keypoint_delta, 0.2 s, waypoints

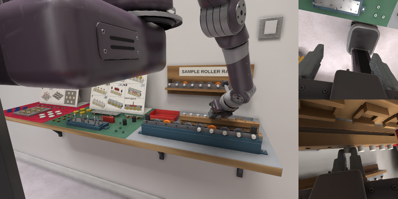R 284 258 733, -14 61 78, -98 0 -18, 12. L -305 15 715, 0 100 0, 91 0 -41, 94. Base. Camera 326, -1 24 97, 100 4 0

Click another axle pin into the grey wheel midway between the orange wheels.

R500490500489500498512500502 L500500500500500500500500500 B500500500
